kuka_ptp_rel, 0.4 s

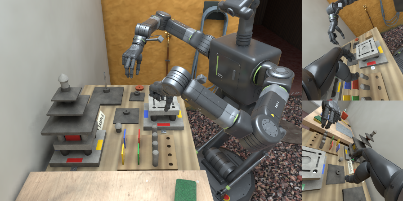R joints 132 65 -112 115 99 -40 10, 503 -192 205, 21 19 -96, 73 62 29, 63, tips 15 8 124, 24 86 125, 6 86 125, -10 40 66, -22 39 60. L joints 88 33 -54 85 114 -87 -43, 489 74 196, -3 -17 -99, 15 97 -17, 48, tips 15 -15 124, 24 -79 126, 6 -78 126, -10 -40 66, -21 -39 59. Torso joints 214. Base. Camera 857 695 700, -37 -74 -56, -89 45 0

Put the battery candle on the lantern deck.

R: PTP_REL {A1 -3.75, A2 -9.62, A3 -2.68, A4 -17.99, A5 -0.19, A6 -1.61, A7 1.50}
R: GRIP(63.5)
L: PTP_REL {A1 3.69, A2 1.91, A3 -2.26, A4 -6.61, A5 -4.56, A6 -4.56, A7 -0.42}
L: GRIP(47.5)
SET_torso({t1 1.0})
